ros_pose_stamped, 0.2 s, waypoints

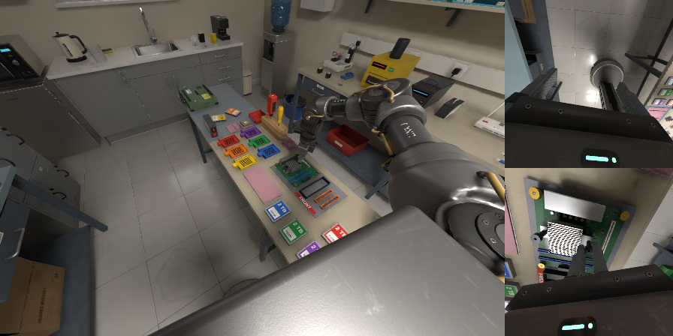R 568 -486 71, 0 0 -100, 57 -82 0, 14. L 478 416 438, 0 0 -100, 0 -100 0, 110. Base. Camera 121 -30 700, 59 -25 -77, -39 -92 0
right_pose: {position: {x: 0.5677, y: -0.4859, z: 0.0710}, orientation: {x: -0.955, y: -0.296, z: 0.000, w: 0.001}}
right_gripper: {position: 0.0140}
left_pose: {position: {x: 0.4776, y: 0.4158, z: 0.4375}, orientation: {x: 1.000, y: 0.000, z: 0.000, w: 0.000}}
left_gripper: {position: 0.1100}
base: {forward: 0.0000, left: 0.0000, turn_left: 0.000}

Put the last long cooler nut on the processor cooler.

right_pose: {position: {x: 0.5678, y: -0.4859, z: 0.0677}, orientation: {x: -0.956, y: -0.295, z: 0.000, w: 0.001}}
right_gripper: {position: 0.0097}
left_pose: {position: {x: 0.4775, y: 0.4158, z: 0.4375}, orientation: {x: 1.000, y: 0.000, z: 0.000, w: 0.000}}
